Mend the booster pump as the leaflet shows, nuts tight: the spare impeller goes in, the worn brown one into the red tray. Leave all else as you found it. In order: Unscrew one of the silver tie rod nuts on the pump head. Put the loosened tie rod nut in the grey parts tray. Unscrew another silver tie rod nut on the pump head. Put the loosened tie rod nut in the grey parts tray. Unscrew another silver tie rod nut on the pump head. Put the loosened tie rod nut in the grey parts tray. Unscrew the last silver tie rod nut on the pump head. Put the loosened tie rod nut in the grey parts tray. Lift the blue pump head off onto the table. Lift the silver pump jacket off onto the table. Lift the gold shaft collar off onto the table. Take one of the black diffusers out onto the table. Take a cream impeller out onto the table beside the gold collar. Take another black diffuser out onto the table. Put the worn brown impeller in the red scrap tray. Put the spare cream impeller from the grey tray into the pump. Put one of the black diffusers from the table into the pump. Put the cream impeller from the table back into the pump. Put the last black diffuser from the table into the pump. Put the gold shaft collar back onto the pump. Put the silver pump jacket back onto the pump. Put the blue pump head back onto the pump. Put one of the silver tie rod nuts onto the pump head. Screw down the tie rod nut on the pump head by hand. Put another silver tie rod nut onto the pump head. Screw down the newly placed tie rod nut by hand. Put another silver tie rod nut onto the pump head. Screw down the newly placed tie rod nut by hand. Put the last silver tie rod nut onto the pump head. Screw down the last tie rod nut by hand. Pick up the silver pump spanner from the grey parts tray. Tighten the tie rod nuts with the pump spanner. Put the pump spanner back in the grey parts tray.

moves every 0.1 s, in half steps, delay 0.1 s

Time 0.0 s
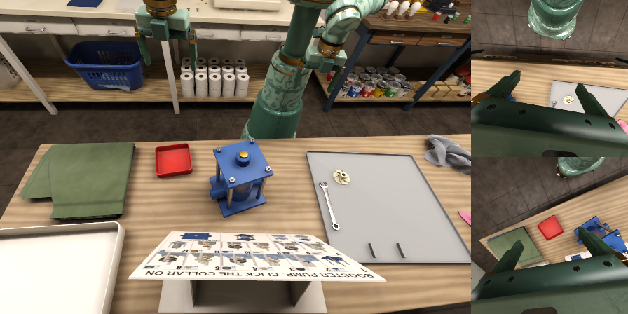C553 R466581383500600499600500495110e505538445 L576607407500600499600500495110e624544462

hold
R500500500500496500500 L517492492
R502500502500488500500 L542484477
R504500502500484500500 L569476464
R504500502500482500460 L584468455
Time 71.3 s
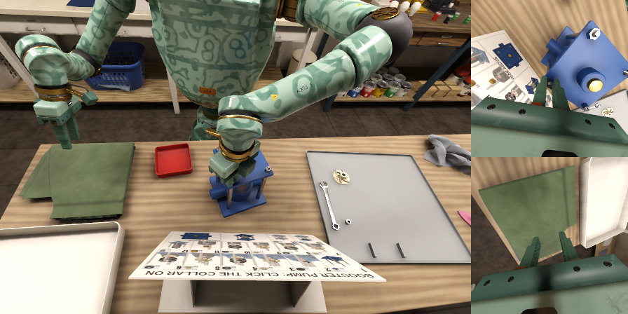C553 R399620342494593465513466407038e383608420 L511616319500600500547500588012e571537352

L502498500500474498500
hold
hold
L502498500500502500515
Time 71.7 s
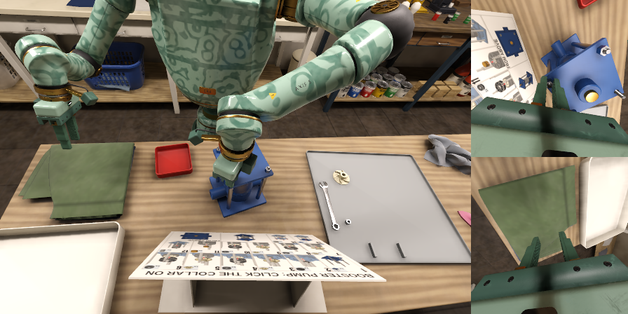C553 R399620342494593465513466407038e383608420 L511616319500600500543500590012e570536352

L502498500500502500509
L500500502500508500500
L498500502500544500500
L500500502500586500500
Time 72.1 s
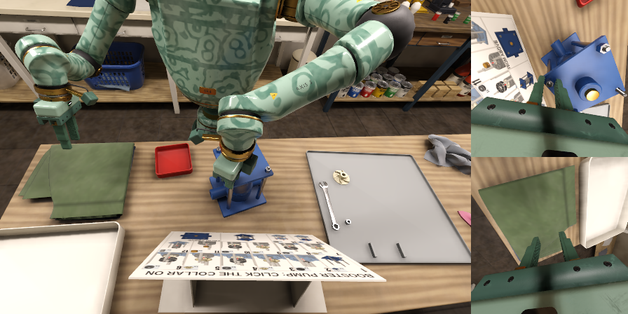C553 R399620342494593465513466407038e383608420 L511616319500600500555500584021e571537352

L500500502500606500500
L500500500500610500500
L500498500500610500500
L500498500500610500500
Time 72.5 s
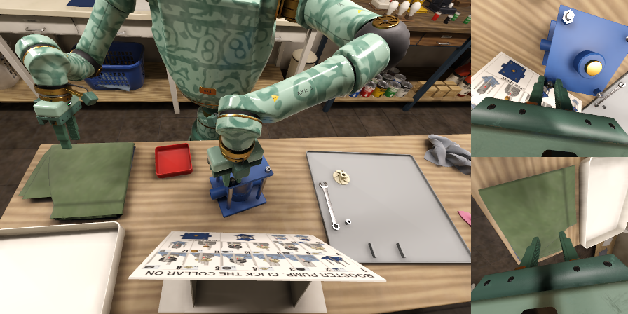C553 R399620342494593465513466407038e383608420 L511616319500600500598500520021e573543352

L500500502500610500500
L500500502502610500500
L500500500502610500500
L500500500500610500500
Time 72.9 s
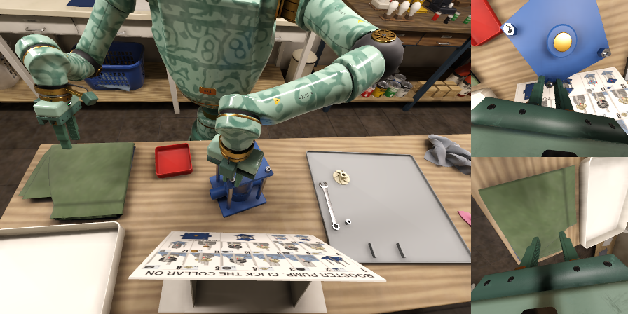C553 R399620342494593465513466407038e383608420 L511616319500600500582500443021e574549352

L500500500500608500500
L500500502500610500500
L500500502500610502500
L500500500500610502500
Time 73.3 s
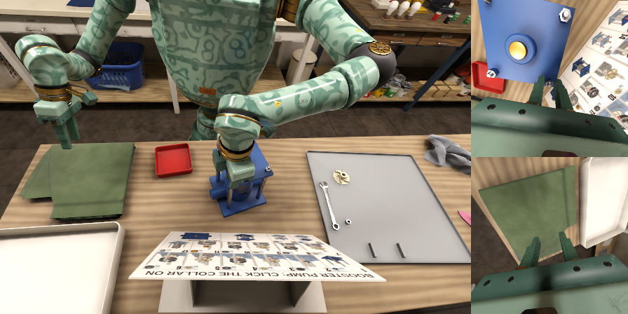C553 R399620342494593465513466407038e383608420 L511616319500600500516500401021e575554352

L500500500500610500500
L500500500500610500500
L500500502500610500500
L500498502500610500500
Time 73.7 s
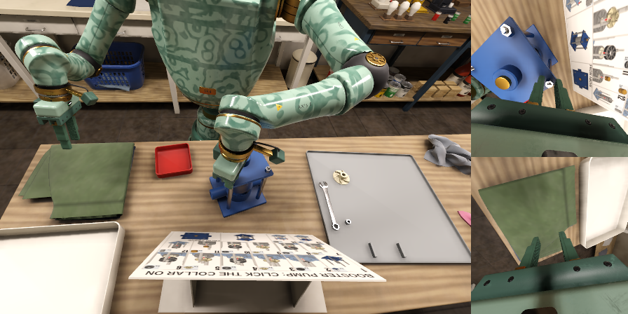C553 R399620342494593465513466407038e383608420 L511616319500600500440500420021e575560353

L500498500500610500500
L500500500500610502500
L500500500500610502500
L500500502500610500500
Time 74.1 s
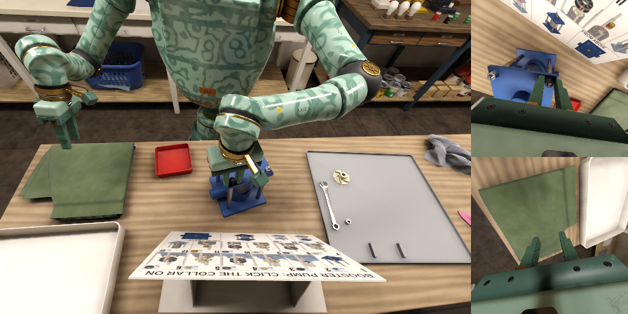C553 R399620342494593465513466407038e383608420 L511616319500600500401500488021e574564354

L500500502500610500500
L500498500500610500500
L500500500500610502500
L500500500500602502500
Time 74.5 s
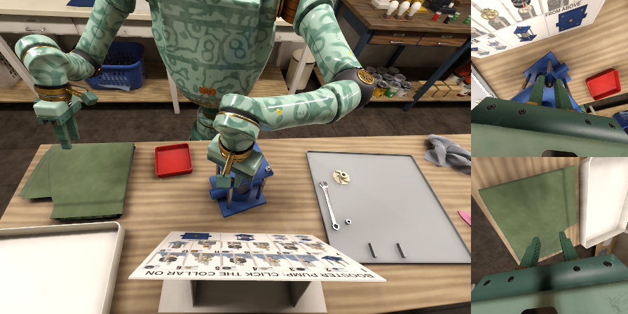C553 R399620342494593465513466407038e383608420 L511616319500600500423500563021e573569355

L500500500500564500500
L498500502500524500500
L500498502500504500500
L500498502500500500479
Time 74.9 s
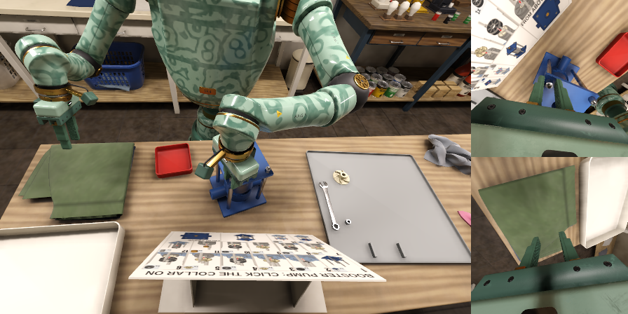C553 R399620342494593465513466407038e383608420 L511616319500600500444500583021e573571355

hold
hold
hold
L500500500500492500500
L500500500500456500500
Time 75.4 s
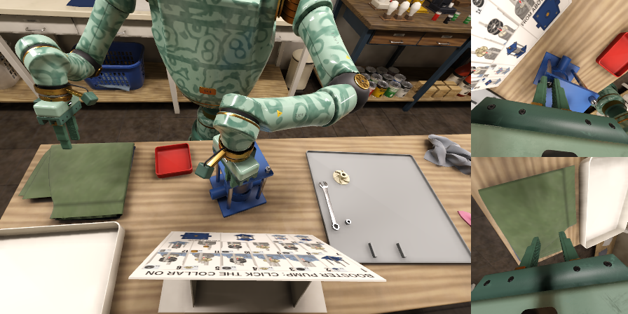C553 R400620342494593465513466407038e383608420 L511616319500600500444500583012e573571355

L500500500500414500500
L500500500500394498500
L500500502500392498500
L500500502500390498500
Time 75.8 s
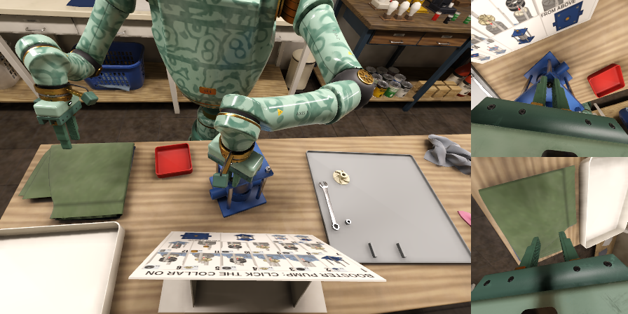C553 R400620342494593465513466407038e383608420 L511616319500600500406500535012e574566354

L500500502500390498500
L498500502500390498500
L498500502500390498500
L498500502500390498500
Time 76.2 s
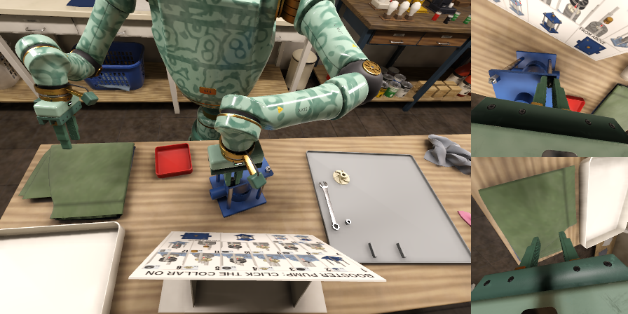C553 R400620342494593465513466407038e384608420 L511616319500600500410500457012e575561353

L498498502500390498500
L498498502500390498500
L498498502500392498500
L498498502500390498500
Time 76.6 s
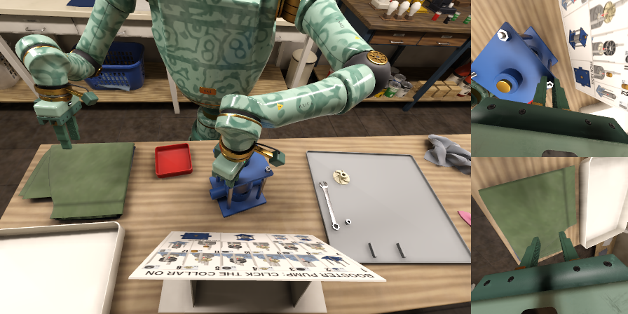C553 R400620342494593465513466407038e383608420 L511616319500600500469500405012e575556353

L498498500500390498500
L498498500500390500500
L498498500500390500500
L498498500500390500500
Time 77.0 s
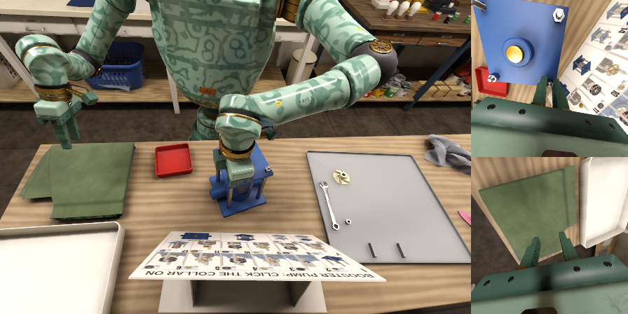C553 R400620342494593465513466407038e383608420 L511616319500600500547500412012e574550352

L498498500500390498500
L498498500500390498500
L498498500498390500500
L500498500498390500500
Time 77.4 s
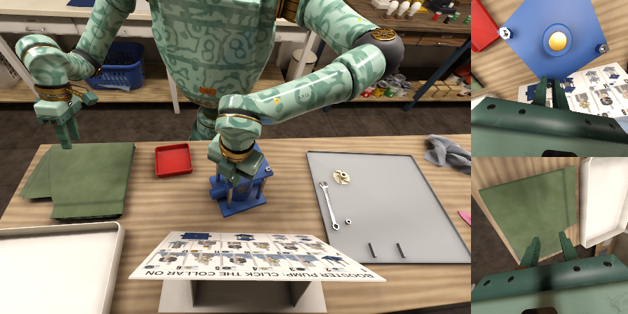C553 R400620342494593465513466407038e383608420 L511616319500600500596500472012e573545352

L500498500498390498500
L500498500500390498500
L500498500500390500500
L500498500500390500500
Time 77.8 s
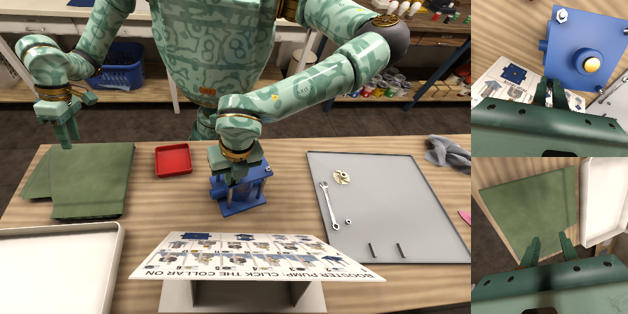C553 R399620342494593465513466407038e383608420 L511616319500600500586500550012e572539352

L500498500500398498500
L500498500500434498500
hold
hold
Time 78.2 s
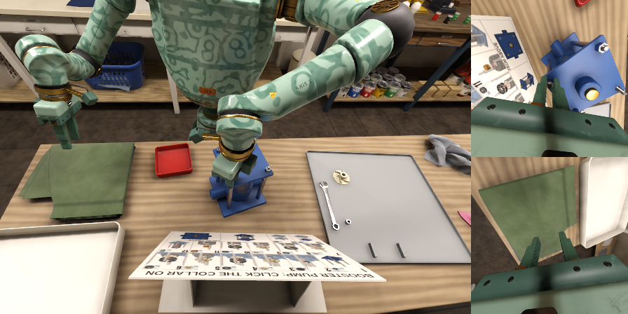C553 R399620342494593465513466407038e383608420 L511616319500600500544500590012e570536352

hold
L502498500500500500514
L502498500500500500509
hold
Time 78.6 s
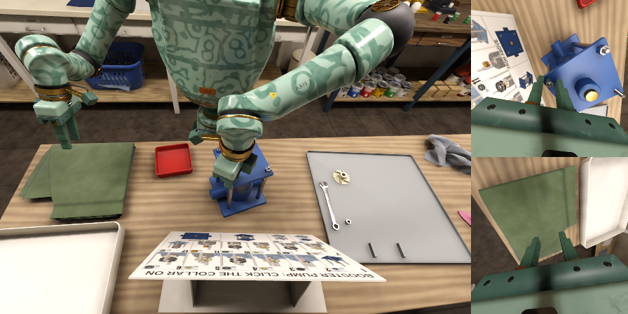C553 R399620342494593465513466407038e383608420 L511616319500600500544500590022e570536352

L500500502
L500500502500524500500
L500500502500566500500
L500500500500598500500
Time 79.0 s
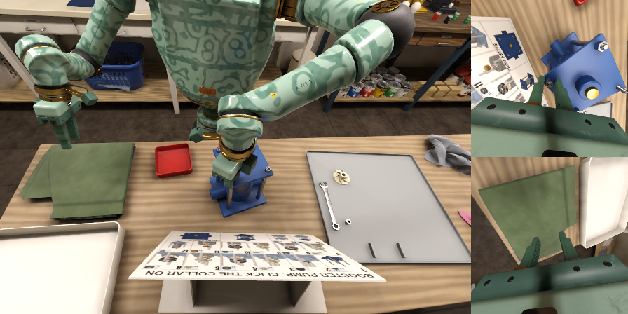C553 R399620342494593465513466407038e383608420 L511616319500600500562500579021e571537352

L500500502500610500500
L500500500500610500500
L500500500500610500500
L500500502500610500500
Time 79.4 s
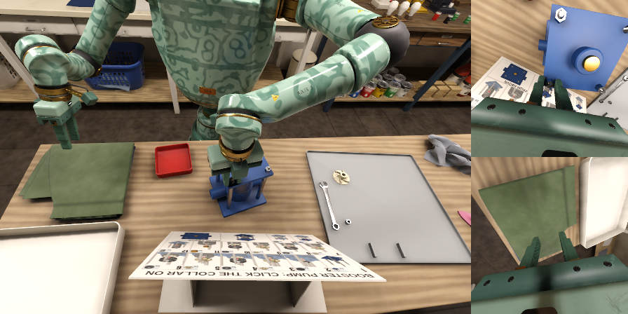C553 R399620342494593465513466407038e383608420 L511616319500600500599500510021e573544352

L500500502500610500500
L500500500502610500500
L500500500502610500500
L500500500500610502500
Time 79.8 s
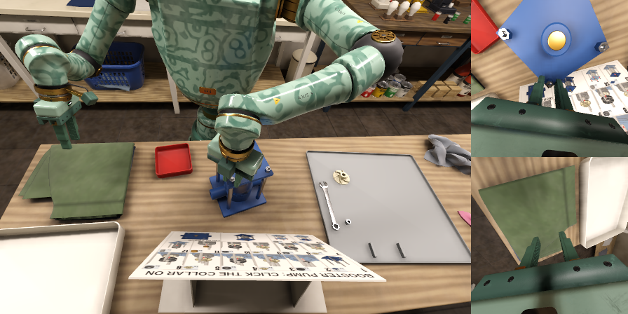C553 R399620342494593465513466407038e383608420 L511616319500600500576500435021e574549352

L500500502500610502500
L500498502500610500500
L500498500500610500500
L500500500500610500500
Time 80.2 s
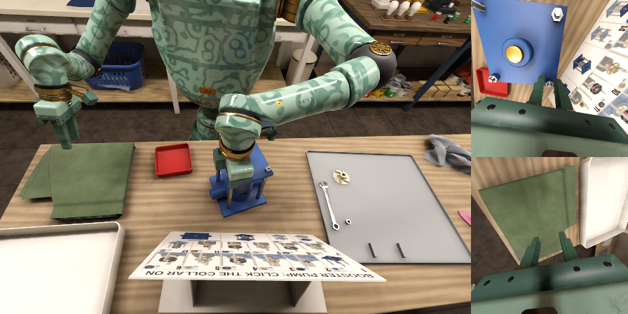C553 R399620342494593465513466407038e383608420 L511616319500600500506500400021e575555352

L500500502500610500500
L500500502500610500500
L500500500500610500500
L498500500500610502500
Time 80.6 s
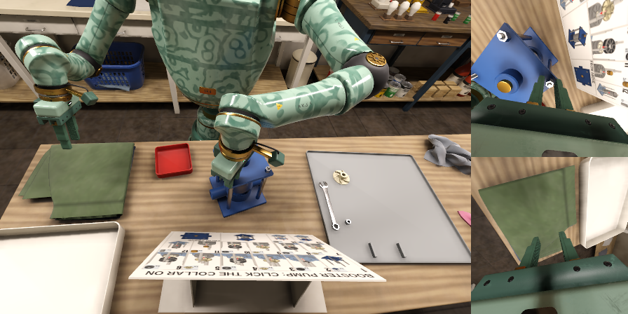C553 R399620342494593465513466407038e383608420 L511616319500600500432500427021e575560353

L500500500500610502500
L500500502500610500500
L500500502500610500500
L500498500500610500500
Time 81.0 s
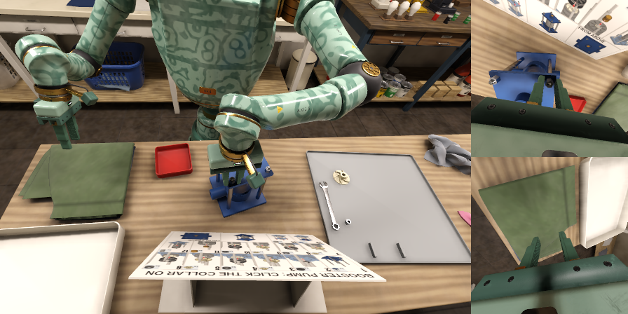C553 R400620342494593465513466407038e383608420 L511616319500600500400500498021e574565354

L500500500500610500500
L500500500500610502500
L500500500500610502500
L500500502500586500500
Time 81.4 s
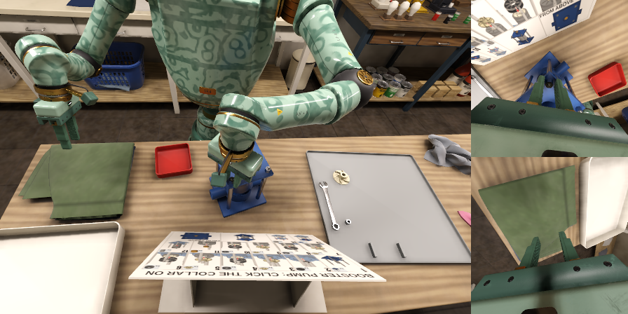C553 R399620342494593465513466407038e383608420 L511616319500600500429500571021e573570355

L500498502500542500500
L500498502500512500500
L500498500
L500500500500498500479
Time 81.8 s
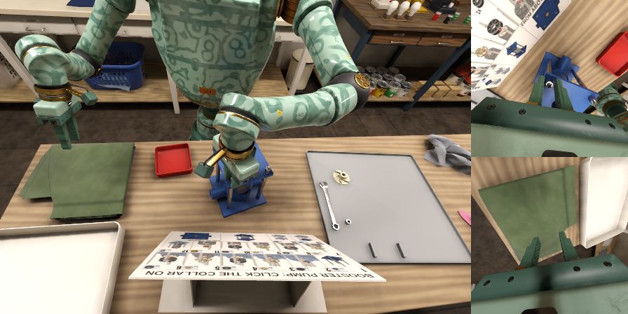C553 R399620342494593465513466407038e383608420 L511616319500600500445500583021e573571355

L500500500500498500500
hold
hold
hold
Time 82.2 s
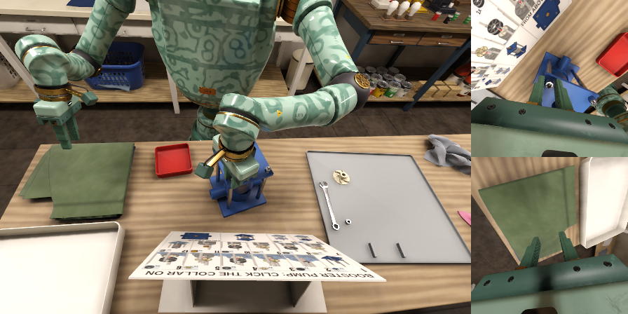C553 R399620342494593465513466407038e383608420 L511616319500600500444500583013e573571355

hold
L500498502500476500500
L500498502500434500500
L500498502500402500500
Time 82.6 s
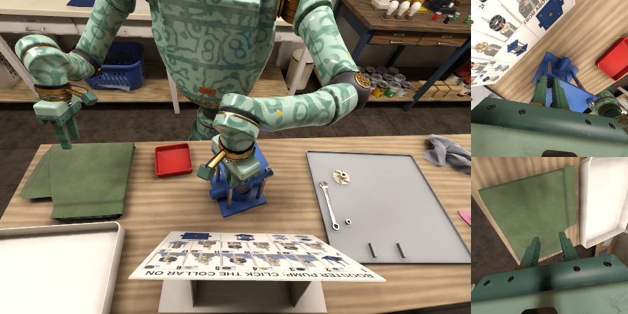C553 R400620342494593465513466407038e383608420 L511616319500600500427500569012e573569355

L500498502500392498500
L500498502500390498500
L500498502500390498500
L500498502500390498500
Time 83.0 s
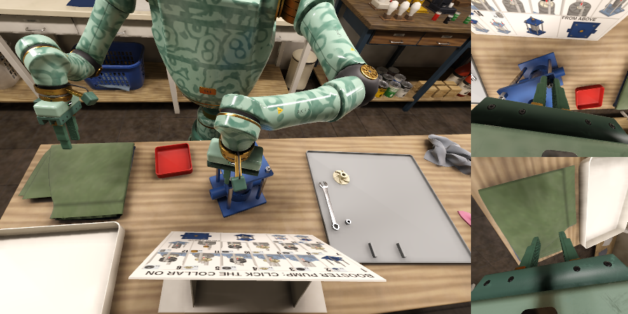C553 R400620342494593465513466407038e383608420 L511616318500600500400500496012e574564354

L498498502500390498500e502482498
L498498502500390498500
L498498502500390498500
L498498502500390498500
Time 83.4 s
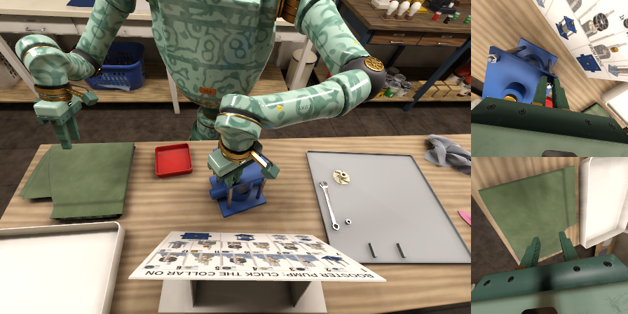C553 R400620342494593465513466407038e384608420 L511616319500600500434500425012e575559353

L498498502500390500500
L498498502500390500500
L498498502500390498500
L498498500500390498500
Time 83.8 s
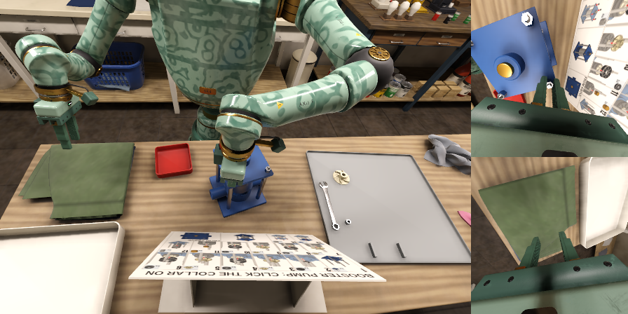C553 R400620342494593465513466407038e384608420 L511616319500600500508500400012e575554353

L498498500500390500500
L498498500500390500500
L498498500500390498500
L498498500498390498500
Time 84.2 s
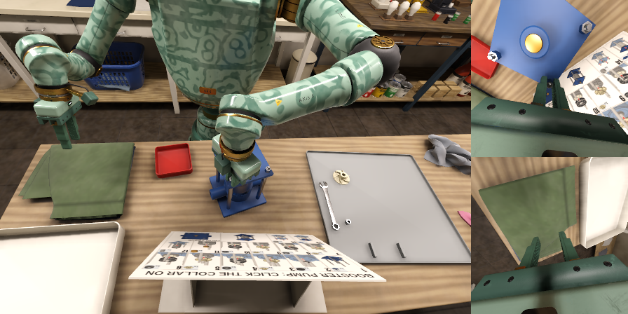C553 R400620342494593465513466407038e384608420 L511616319500600500577500437012e574549352

L498498500498390500500
L498498500498390500500
L500498500500390500500
L500498498500390500500
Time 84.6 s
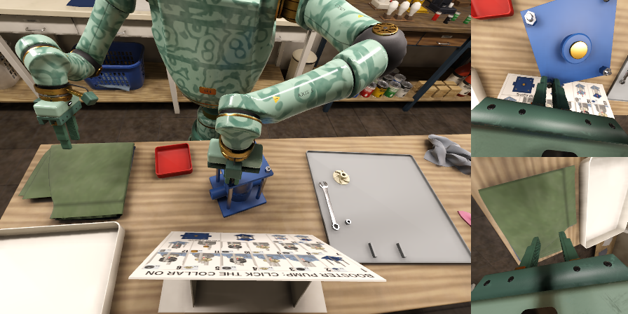C553 R400620342494593465513466407038e383608420 L511616319500600500599500512012e573544352

L500498500498390498500
L500498500498390498500
L500498500500390498500
L502498500500414498500
